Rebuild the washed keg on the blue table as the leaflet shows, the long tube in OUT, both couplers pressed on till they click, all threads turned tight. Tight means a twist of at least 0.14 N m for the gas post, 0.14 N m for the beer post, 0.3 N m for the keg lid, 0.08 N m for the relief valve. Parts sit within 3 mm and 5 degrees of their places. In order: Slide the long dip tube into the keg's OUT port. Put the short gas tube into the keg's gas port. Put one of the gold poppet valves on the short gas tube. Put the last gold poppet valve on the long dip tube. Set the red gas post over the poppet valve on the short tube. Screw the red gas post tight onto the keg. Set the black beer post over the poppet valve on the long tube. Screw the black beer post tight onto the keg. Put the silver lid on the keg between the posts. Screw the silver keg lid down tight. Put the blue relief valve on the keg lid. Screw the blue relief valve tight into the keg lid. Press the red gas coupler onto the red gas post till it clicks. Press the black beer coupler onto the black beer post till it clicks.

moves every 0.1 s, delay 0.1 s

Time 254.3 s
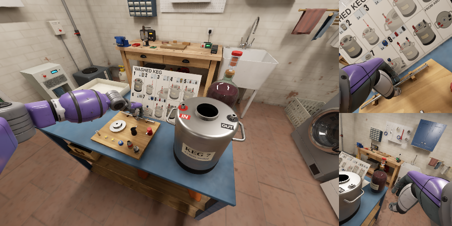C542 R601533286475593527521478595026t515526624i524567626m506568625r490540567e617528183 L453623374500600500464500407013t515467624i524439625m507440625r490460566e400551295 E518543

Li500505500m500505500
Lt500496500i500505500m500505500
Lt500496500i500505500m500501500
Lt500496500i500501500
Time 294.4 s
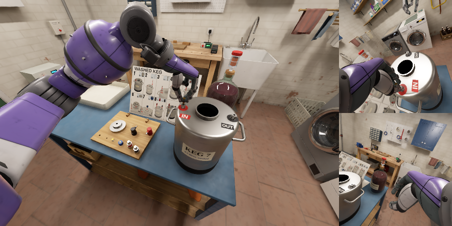C542 R601533286475593526521479595020t515529625i524564625m506564625r490540566e617528183 L511555328503600501405503470003t515462625i524446625m507443625r490457556e423544311 E518543

L500504500
L500504500
hold
hold
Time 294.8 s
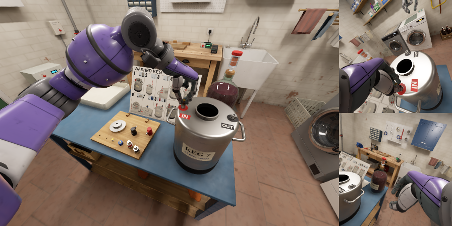C542 R601533286475593526521479595020t515529625i524564625m506564625r490540566e617528183 L511557328503600501405503470003t515462625i524446625m507443625r490457556e422545311 E518543

hold
L499501500
L499502500t499493498i499502500m499505498
Lt500498499i500501500m500502499
Lt500501500i500499500m500499500
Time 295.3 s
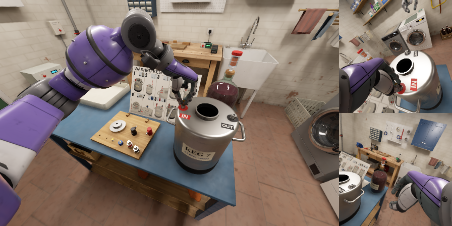C542 R601533286475593526521479595020t515529625i524564625m506564625r490540566e617528183 L511557328503600501405503470003t515462625i524446625m506443625r490457556e422545310 E518543

Lt500501500
Lt500501500i500498500m500498500
Lt500502500i500497500m500498500
Lt500506500i500493500m500494500r500501502
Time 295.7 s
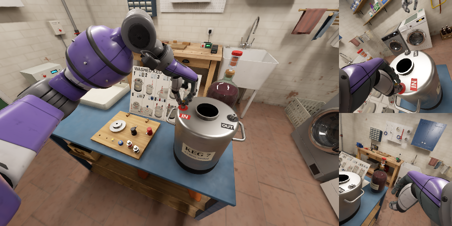C542 R601533286475593526521479595020t515529625i524564625m506564625r490540566e617528183 L511557328503600501405503470008t515465625i524444625m506440625r490457556e422545310 E518543

Lt500507500i500492500m500493500r500501505
Lm500496500r500502506
Lr500502506
Lr500501505
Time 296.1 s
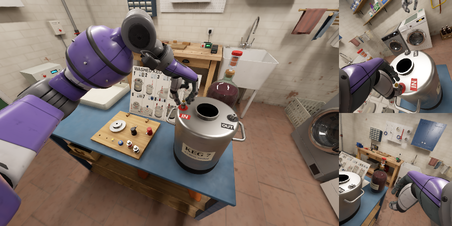C542 R601533286475593526521479595020t515529625i524564625m506564625r490540566e617528183 L511557328503600501405503470021t515471625i524436625m506435625r490459561e422545310 E518543

hold
L500498500
L498488500500499500500r500500501
L493479501500497500500
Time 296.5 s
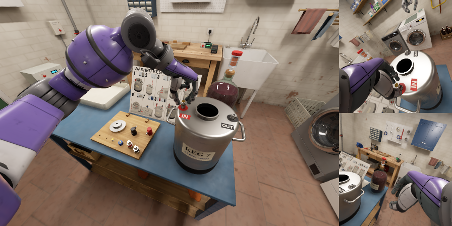C542 R601533286475593526521479595020t515529625i524564625m506564625r490540566e617528183 L511556328503600501405503470021t515471625i524436625m506435625r490460565e422545310 E518543

L478481502500495500500
L462488504500493500500e468490486
L452495504500492500500
L449501504500492501500
